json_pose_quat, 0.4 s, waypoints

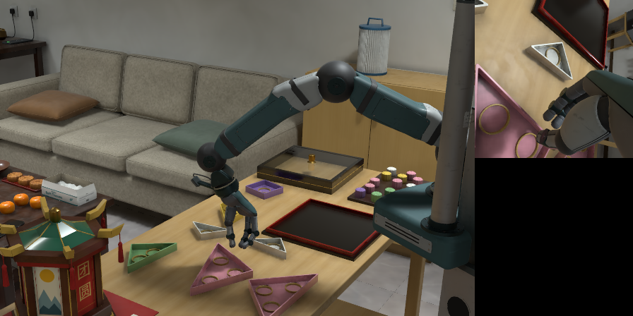R 369 427 72, -28 29 -92, -7 -96 -28, 13, tips 15 33 125, 21 61 125, 4 61 125. Base. Camera -935 1204 834, 81 -48 -33, -51 -86 1
{"arm": {"position": [0.369, 0.427, 0.072], "rotation": [0.145, -0.979, 0.014, 0.143], "gripper": 0.013, "thumb": [0.015, 0.033, 0.125], "index": [0.021, 0.061, 0.125], "middle": [0.004, 0.061, 0.125]}, "base": [0.000, 0.000, 0.000]}

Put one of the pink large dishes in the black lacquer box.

{"arm": {"position": [0.367, 0.421, 0.020], "rotation": [0.142, -0.979, 0.019, 0.145], "middle": [0.004, 0.060, 0.126]}}
